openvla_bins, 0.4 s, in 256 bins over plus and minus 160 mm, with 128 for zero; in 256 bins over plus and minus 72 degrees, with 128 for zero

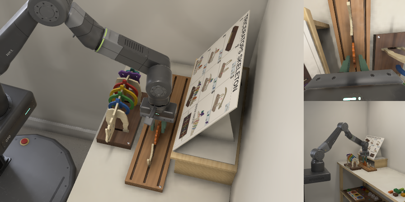R 21 91 1231, 0 65 76, -97 -19 16, 26. Camera 1072, 0 -65 -76

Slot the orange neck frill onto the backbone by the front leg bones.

128 131 130 128 128 128 0
